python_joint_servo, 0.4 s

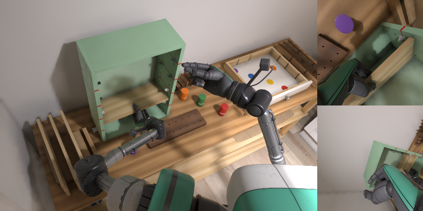R joints 51 -8 -41 102 48 -56 115, 399 262 596, -26 94 21, 83 32 -45, 9, tips 16 29 125, 15 64 125, 6 43 74, -10 40 66, -22 39 59. L joints 19 52 -44 95 -5 -71 -93, 505 454 142, 74 67 1, 7 -9 99, 7, tips 16 -34 124, 22 -57 125, 4 -55 125, -12 -52 122, -27 -53 109. Torso joints 379. Base. Camera -131 236 1126, 57 10 -81, 30 -95 10
right.servo_j([0.896, -0.137, -0.714, 1.786, 0.833, -0.971, 2.015])
right.gripper.move(0.009)
right.move_thumb(0.016, 0.029, 0.125)
right.move_index(0.015, 0.064, 0.125)
right.move_middle(0.006, 0.043, 0.074)
right.move_ring(-0.010, 0.040, 0.066)
right.move_little(-0.022, 0.039, 0.059)
left.servo_j([0.330, 0.913, -0.764, 1.650, -0.086, -1.237, -1.629])
left.gripper.move(0.007)
left.move_thumb(0.016, -0.034, 0.124)
left.move_index(0.022, -0.057, 0.125)
left.move_middle(0.004, -0.055, 0.125)
left.move_ring(-0.012, -0.052, 0.122)
left.move_little(-0.027, -0.053, 0.109)
torso.move(0.379)
base.move(0.000, 0.000, 0.000)

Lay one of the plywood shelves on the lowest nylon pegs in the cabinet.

right.servo_j([0.895, -0.136, -0.714, 1.788, 0.833, -0.971, 2.016])
right.move_thumb(0.015, 0.030, 0.124)
right.move_little(-0.021, 0.039, 0.059)
left.servo_j([0.326, 0.890, -0.776, 1.613, -0.111, -1.215, -1.612])
left.gripper.move(0.000)
left.move_thumb(0.014, -0.055, 0.116)
left.move_index(0.020, -0.045, 0.121)
left.move_middle(0.004, -0.051, 0.124)
left.move_ring(-0.012, -0.049, 0.120)
